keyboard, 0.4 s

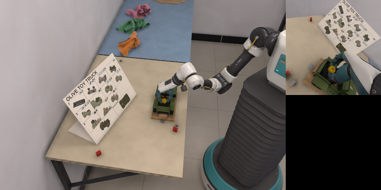R 110 987 969, 0 100 -1, -100 0 8, 18, tips 15 30 124, 24 63 125, 6 63 125, -10 40 63, -21 39 57. Base. Camera 1877, -1 70 72, 100 1 0

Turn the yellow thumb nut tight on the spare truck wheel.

> a1 e24 x13 thumb -1 -20 7 index 1 8 2 middle 1 8 3 ring 0 0 1 little -1 1 0
